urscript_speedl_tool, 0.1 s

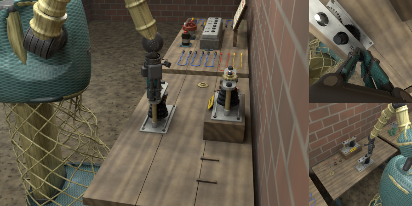R -19 619 1323, -1 100 0, 28 1 -96, 15. Base. Camera 784, -1 44 90, 100 3 0

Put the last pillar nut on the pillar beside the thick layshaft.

speedl(in_tool([0.002, 0.004, 0.000, 0.00, 0.00, 0.00]), a=5)
rq_move(192)
set_base([0.000, 0.000, 0.00])
